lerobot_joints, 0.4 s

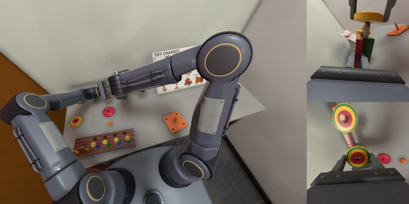R joints -29 30 16 108 -74 49 14, 489 12 196, 64 0 -76, -74 26 -62, 72. L joints 14 62 8 74 64 78 5, 572 37 125, 1 -100 0, -77 0 -64, 17. Torso joints 487. Base. Camera 42 -21 670, 54 -17 -82, -29 -96 0
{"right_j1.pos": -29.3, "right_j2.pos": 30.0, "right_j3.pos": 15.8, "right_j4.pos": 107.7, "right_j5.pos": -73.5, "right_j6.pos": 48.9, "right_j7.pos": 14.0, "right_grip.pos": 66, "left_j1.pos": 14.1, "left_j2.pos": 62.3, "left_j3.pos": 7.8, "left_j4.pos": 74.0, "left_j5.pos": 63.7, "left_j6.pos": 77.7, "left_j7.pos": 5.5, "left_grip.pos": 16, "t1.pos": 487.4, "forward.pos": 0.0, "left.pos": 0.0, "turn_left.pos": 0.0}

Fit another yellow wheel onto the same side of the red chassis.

{"right_j1.pos": -29.0, "right_j2.pos": 31.2, "right_j3.pos": 15.2, "right_j4.pos": 107.3, "right_j5.pos": -74.6, "right_j6.pos": 48.0, "right_j7.pos": 14.7, "right_grip.pos": 55, "left_j1.pos": 14.4, "left_j2.pos": 62.6, "left_j3.pos": 8.1, "left_j4.pos": 73.9, "left_j5.pos": 64.1, "left_j6.pos": 78.1, "left_j7.pos": 5.3, "left_grip.pos": 0, "t1.pos": 487.5, "forward.pos": 0.1, "left.pos": -0.1, "turn_left.pos": 0.0}
